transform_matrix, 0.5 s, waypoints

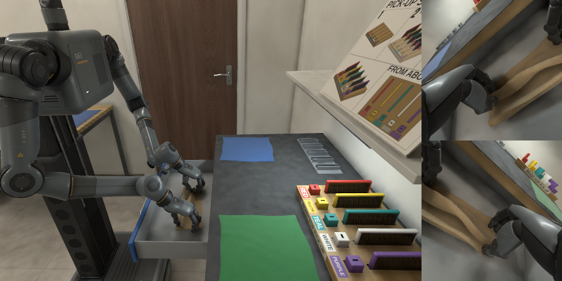R 422 -165 702, 0 0 -100, 100 -1 0, 43, tips 17 17 124, 26 76 125, 6 76 125, -15 76 121. L 430 33 701, 0 0 -100, -100 0 0, 10, tips 17 -36 121, 25 -63 124, 6 -63 123, -14 -60 121. Base. Camera 577 -812 1379, -6 89 -45, 100 4 -5
right matrix: 0.006 1.000 0.000 0.422 1.000 -0.006 0.003 -0.165 0.003 0.000 -1.000 0.702; gripper: 0.043; thumb: 0.017 0.017 0.124; index: 0.026 0.076 0.125; middle: 0.006 0.076 0.125; ring: -0.015 0.076 0.121
left matrix: 0.002 -1.000 0.000 0.430 -1.000 -0.002 -0.002 0.033 0.002 0.000 -1.000 0.701; gripper: 0.010; thumb: 0.017 -0.036 0.121; index: 0.025 -0.063 0.124; middle: 0.006 -0.063 0.123; ring: -0.014 -0.060 0.121
base: 0.000 0.000 0.000

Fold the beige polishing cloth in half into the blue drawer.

right matrix: 0.007 1.000 0.000 0.422 1.000 -0.007 0.002 -0.166 0.002 0.000 -1.000 0.702; gripper: 0.036; thumb: 0.017 0.024 0.123; index: 0.026 0.072 0.124; middle: 0.006 0.074 0.124; ring: -0.015 0.070 0.121
left matrix: 0.003 -1.000 0.005 0.429 -1.000 -0.003 -0.003 0.034 0.003 -0.005 -1.000 0.701; gripper: 0.019; thumb: 0.017 -0.028 0.124; index: 0.025 -0.066 0.124; middle: 0.006 -0.065 0.125; ring: -0.014 -0.061 0.121
